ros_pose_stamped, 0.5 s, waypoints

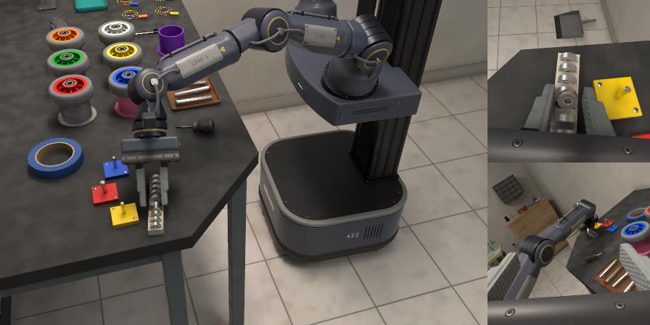R 394 -41 301, 39 92 -7, 82 -38 -42, 110. L 665 590 30, 9 70 -70, 99 -13 0, 30. Camera 675 1348 772, -18 -73 -66, -97 24 1
right_pose: {position: {x: 0.3937, y: -0.0408, z: 0.3012}, orientation: {x: -0.683, y: -0.262, z: -0.472, w: 0.492}}
right_gripper: {position: 0.1100}
left_pose: {position: {x: 0.6647, y: 0.5904, z: 0.0300}, orientation: {x: -0.694, y: -0.608, z: -0.289, w: 0.254}}
left_gripper: {position: 0.0300}

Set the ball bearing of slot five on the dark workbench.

right_pose: {position: {x: 0.3937, y: -0.0407, z: 0.3012}, orientation: {x: -0.683, y: -0.262, z: -0.472, w: 0.492}}
left_pose: {position: {x: 0.6650, y: 0.5902, z: 0.0299}, orientation: {x: -0.694, y: -0.609, z: -0.289, w: 0.254}}
left_gripper: {position: 0.0163}
